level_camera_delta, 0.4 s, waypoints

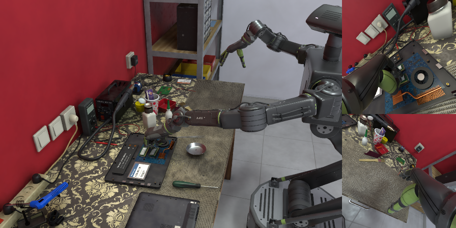R 311 662 1586, 0 100 0, -96 0 29, 96, tips 15 -12 123, 21 106 124, 4 106 125, -13 107 122, -28 104 102. L -101 853 1131, -17 99 3, 96 17 -22, 0, tips 21 -44 80, 17 -47 124, 6 -44 74, -10 -40 66, -23 -39 60. Camera 880, -1 52 86, 100 2 0

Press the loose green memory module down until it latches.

R500500500500500500500 L497491484500500500500t500500500i500502500m500501501r500500500l501500500
